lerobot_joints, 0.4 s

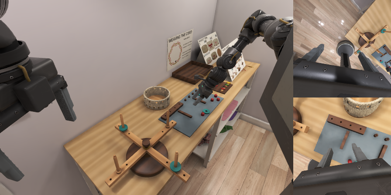R joints 58 92 -115 122 -5 -26 -95, 330 -498 940, 49 7 -87, 13 -99 0, 61. L joints 134 14 -131 74 -78 48 139, 587 236 1352, 0 0 -100, 0 -100 0, 110. Torso joints 893. Camera 367 357 1552, 25 -78 -58, -96 -28 -5
{"right_j1.pos": 58.4, "right_j2.pos": 92.1, "right_j3.pos": -115.0, "right_j4.pos": 121.9, "right_j5.pos": -4.5, "right_j6.pos": -26.3, "right_j7.pos": -95.1, "right_grip.pos": 55, "left_j1.pos": 134.0, "left_j2.pos": 14.5, "left_j3.pos": -130.9, "left_j4.pos": 74.1, "left_j5.pos": -77.7, "left_j6.pos": 47.7, "left_j7.pos": 139.0, "left_grip.pos": 100, "t1.pos": 893.5}

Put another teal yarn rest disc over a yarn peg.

{"right_j1.pos": 54.4, "right_j2.pos": 93.6, "right_j3.pos": -115.9, "right_j4.pos": 110.3, "right_j5.pos": 1.1, "right_j6.pos": -22.3, "right_j7.pos": -83.1, "right_grip.pos": 55, "left_j1.pos": 134.0, "left_j2.pos": 14.5, "left_j3.pos": -131.0, "left_j4.pos": 74.0, "left_j5.pos": -77.7, "left_j6.pos": 47.8, "left_j7.pos": 139.0, "left_grip.pos": 100, "t1.pos": 893.5}
